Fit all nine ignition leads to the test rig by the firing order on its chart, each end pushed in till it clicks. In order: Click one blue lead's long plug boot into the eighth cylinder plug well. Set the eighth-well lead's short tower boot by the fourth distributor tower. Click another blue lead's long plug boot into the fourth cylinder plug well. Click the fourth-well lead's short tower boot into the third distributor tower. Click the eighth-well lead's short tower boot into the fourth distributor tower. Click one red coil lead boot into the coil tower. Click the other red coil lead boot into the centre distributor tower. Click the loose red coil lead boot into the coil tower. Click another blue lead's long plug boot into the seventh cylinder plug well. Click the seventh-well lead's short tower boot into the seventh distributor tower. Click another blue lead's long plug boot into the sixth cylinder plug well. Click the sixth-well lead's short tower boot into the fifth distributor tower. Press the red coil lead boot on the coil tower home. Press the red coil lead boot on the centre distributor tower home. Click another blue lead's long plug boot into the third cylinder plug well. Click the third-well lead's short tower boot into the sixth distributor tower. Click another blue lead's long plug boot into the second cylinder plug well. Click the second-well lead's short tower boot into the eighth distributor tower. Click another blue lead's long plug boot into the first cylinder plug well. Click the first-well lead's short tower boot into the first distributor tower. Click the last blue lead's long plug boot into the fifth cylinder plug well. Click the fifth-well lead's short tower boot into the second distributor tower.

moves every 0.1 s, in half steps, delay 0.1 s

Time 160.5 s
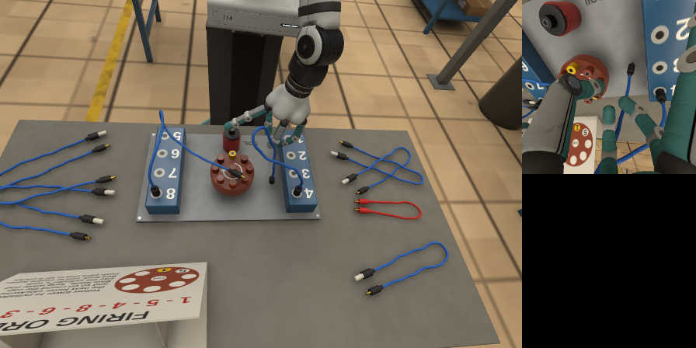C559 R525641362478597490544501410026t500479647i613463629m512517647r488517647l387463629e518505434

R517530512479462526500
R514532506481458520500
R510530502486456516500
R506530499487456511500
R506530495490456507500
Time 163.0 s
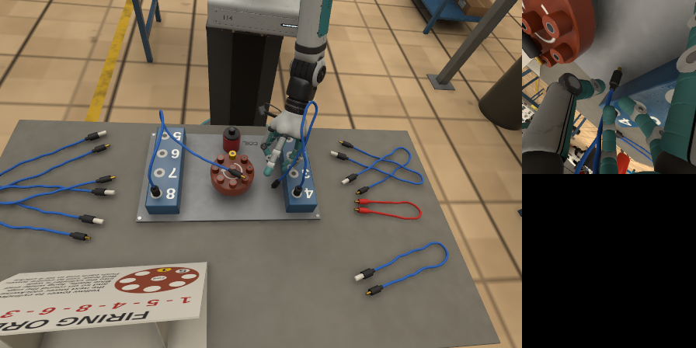C559 R534664356485582445599511489026t500479647i613463629m512517647r488517647l387463629e529516422

R502508477
R497504479
hold
Rr500500499
R499498503
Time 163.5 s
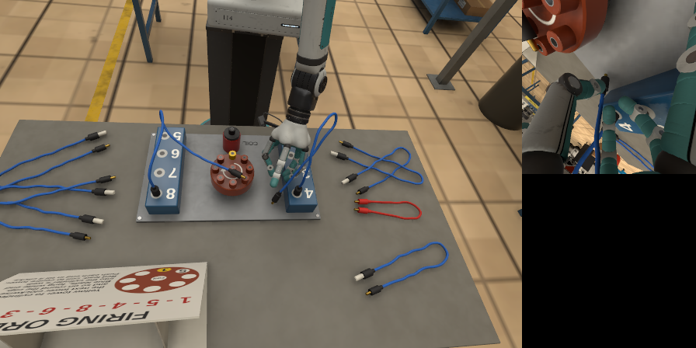C559 R534665351485581444599514493026t500479647i613463629m512517647r488517647l387463629e529519419

hold
hold
hold
hold
hold
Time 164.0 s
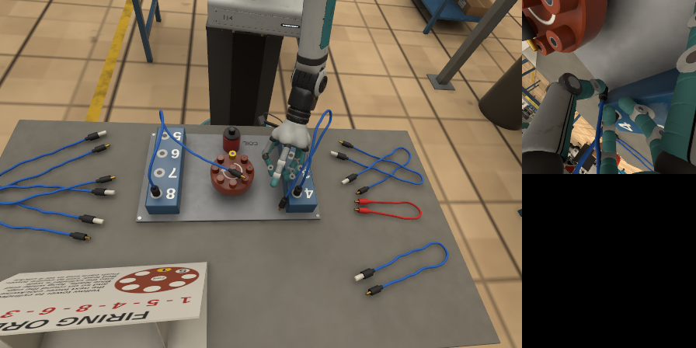C559 R534665351485581444599514493026t500479647i613463629m512517647r488517646l387463629e529519419

hold
hold
hold
hold
hold
